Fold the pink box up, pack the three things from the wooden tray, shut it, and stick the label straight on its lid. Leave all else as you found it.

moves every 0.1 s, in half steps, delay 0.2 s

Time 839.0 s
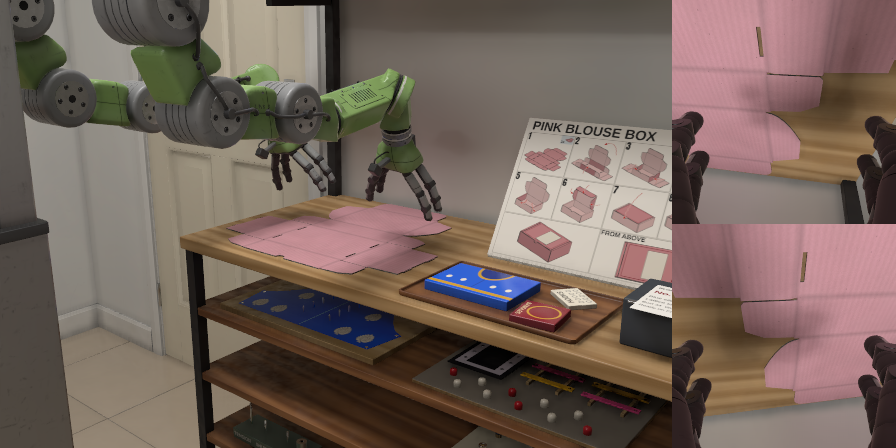C516 R539599630511593535422487562126t518426647i518574647m482574647r482426647e483540547 L485599676535592518429513569126t518574647i518426647m482426647r482574647e410545608

R502598494503500495500 L507596500
R503558499 L503560499
R498528496 L499528497
R495506494e498512499 L495506494e503498502
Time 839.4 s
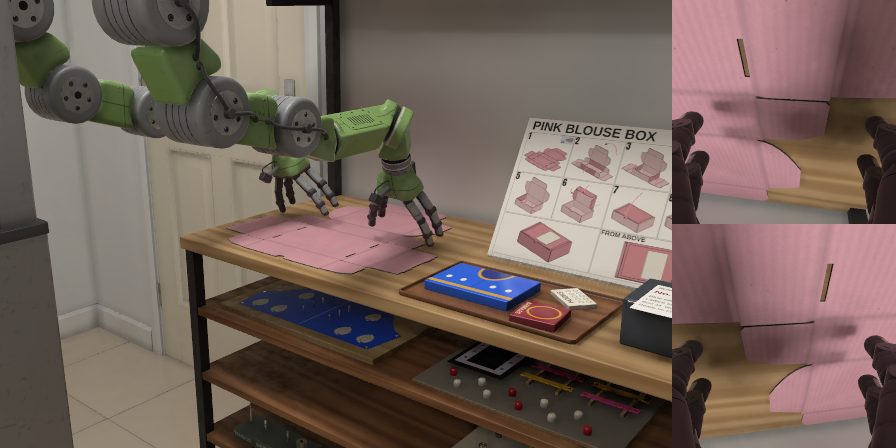C516 R540615630514592536422488562126t518426647i518574647m482574647r482426647e482546546 L486615677534592518429512570126t518574647i518426647m482426647r482574647e412548609

R482502480499500502500e491518489 L484502481499500502500e490506490
R471502468497502505500e481524478 L473502469496500502500e480520479
R465502459497502505500 L467500460495500504500
R463502458497500505500 L462500460493500503500
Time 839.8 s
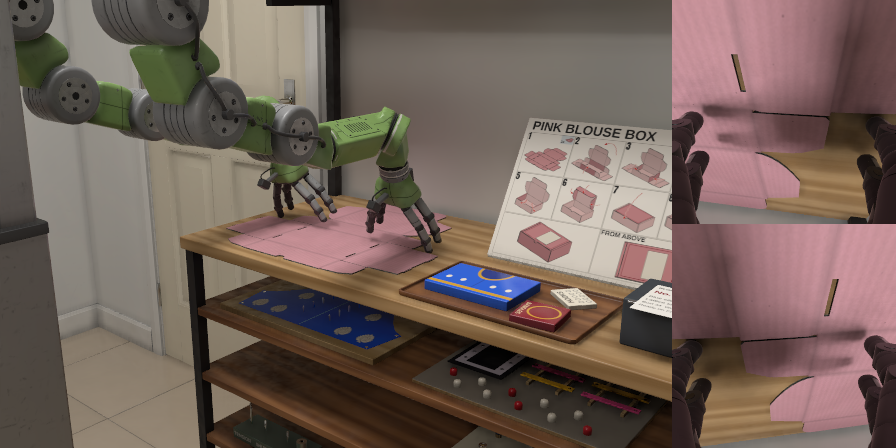C516 R537616626514592535423488562126t518425646i518574647m482574647r482426647e480550544 L484616674533592518429512570126t518575646i518426647m482426647r482574647e410550606

R462502460495500507500 L464500461493500503500t501499501
R464502461495500507500t501501501 L466502462495500504500
R464502461495500507500 L467502460495500504500t501498500
R466502462t502502501 L467502463495500504500t501498500
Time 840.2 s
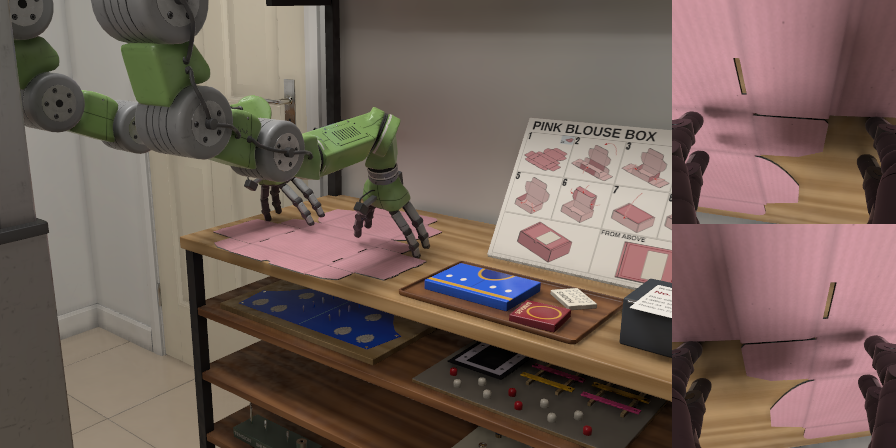C516 R530616618512594533423488562126t518425646i518574647m482574647r482426647e474555537 L476616666531594515429512570126t518575647i518426647m482426647r482574647e404554600

R476502474498502503500 L478500475
L491500489497500501500
Rt501502500
hold
